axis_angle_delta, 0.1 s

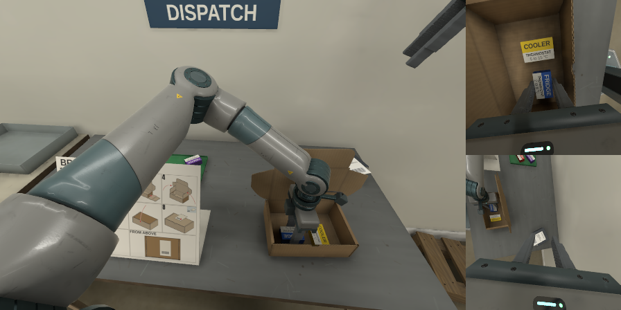R 783 -201 504, 24 32 -92, 97 0 25, 44. L 509 -34 28, 0 0 -100, -94 -34 0, 44. Base. Head 20 39. Camera 137 29 621, 72 27 -63, 35 -94 0

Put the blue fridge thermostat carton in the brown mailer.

right position: 0.0 0.0 0.0; rotation: -0.90 0.42 0.07 0.1
left position: 0.0 0.0 -0.6; rotation: -0.13 -0.99 -0.11 0.1; gripper: 3.9
base: 0.0 0.0 0.0
